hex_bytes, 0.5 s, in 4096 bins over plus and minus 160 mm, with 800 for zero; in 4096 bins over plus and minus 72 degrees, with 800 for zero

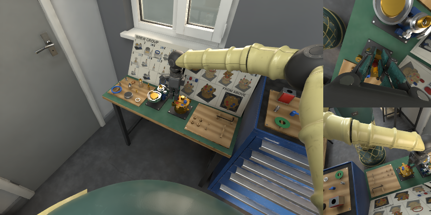R 74 619 656, 0 100 -1, 31 1 95, 17. Camera 1473, 0 74 67, 100 0 0

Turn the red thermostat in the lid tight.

7F57C27FC7FC80865AB78
